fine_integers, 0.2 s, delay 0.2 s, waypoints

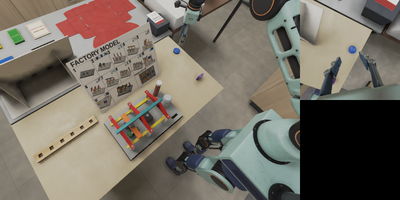R 645 -216 132, -1 1 -100, 65 -76 -2, 70. Base. Camera 283 408 741, 24 -32 -92, -63 -77 10
64489,-21591,13151,-29325,-10785,79,7036,0,0,0

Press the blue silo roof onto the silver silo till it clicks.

64800,-21843,6351,-29419,-10972,-68,7036,27,-13,1
